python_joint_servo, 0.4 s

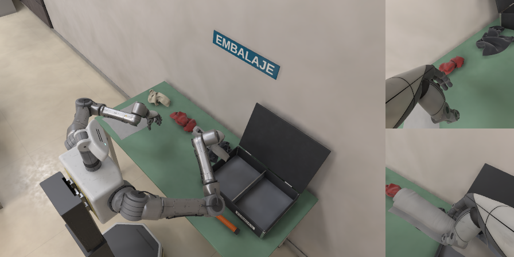R joints 53 39 -37 108 45 -85 59, 708 -123 293, -2 23 -97, 100 8 0, 29, tips 14 23 135, 26 68 136, 6 68 135, -11 68 133. L joints 38 67 -50 126 41 -77 70, 591 301 184, -8 0 -100, -99 -8 8, 59, tips 12 -13 134, 25 -88 135, 7 -88 135, -12 -89 132. Torso joints 792. Base. Camera -128 -791 1603, 47 47 -75, 73 -69 2
right.servo_j([0.919, 0.681, -0.645, 1.884, 0.780, -1.481, 1.026])
right.gripper.move(0.029)
right.move_thumb(0.014, 0.023, 0.135)
right.move_index(0.026, 0.068, 0.136)
right.move_middle(0.006, 0.068, 0.135)
right.move_ring(-0.011, 0.068, 0.133)
left.servo_j([0.671, 1.169, -0.870, 2.198, 0.709, -1.351, 1.226])
left.gripper.move(0.059)
left.move_thumb(0.012, -0.013, 0.134)
left.move_index(0.025, -0.088, 0.135)
left.move_middle(0.007, -0.088, 0.135)
left.move_ring(-0.012, -0.089, 0.132)
torso.move(0.792)
base.move(0.000, 0.000, 0.000)

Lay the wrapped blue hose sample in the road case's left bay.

right.servo_j([0.927, 0.698, -0.620, 1.863, 0.811, -1.464, 0.995])
right.gripper.move(0.014)
right.move_thumb(0.017, 0.053, 0.127)
right.move_index(0.023, 0.053, 0.131)
right.move_middle(0.006, 0.061, 0.133)
right.move_ring(-0.011, 0.061, 0.130)
left.gripper.move(0.060)
left.move_thumb(0.013, -0.013, 0.134)
left.move_index(0.025, -0.089, 0.135)
left.move_middle(0.007, -0.089, 0.135)
